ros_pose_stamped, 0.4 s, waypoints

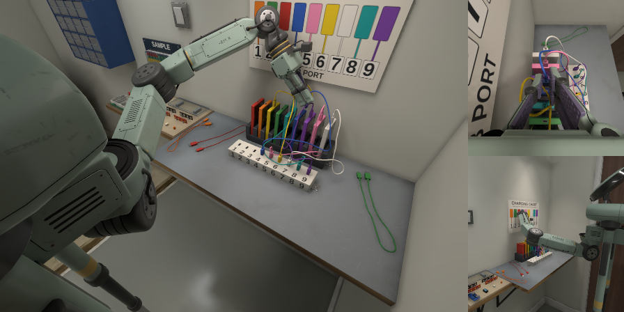R 790 -127 218, 1 -64 -77, -100 -1 0, 11. Base. Camera 168 -330 534, 58 47 -66, 60 -80 -4
pose: {position: {x: 0.7904, y: -0.1267, z: 0.2179}, orientation: {x: 0.668, y: -0.662, z: 0.243, w: 0.240}}
gripper: {position: 0.0115}
base: {forward: 0.0000, left: 0.0000, turn_left: 0.000}

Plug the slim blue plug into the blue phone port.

pose: {position: {x: 0.7916, y: -0.1268, z: 0.2085}, orientation: {x: 0.667, y: -0.663, z: 0.243, w: 0.239}}
gripper: {position: 0.0026}
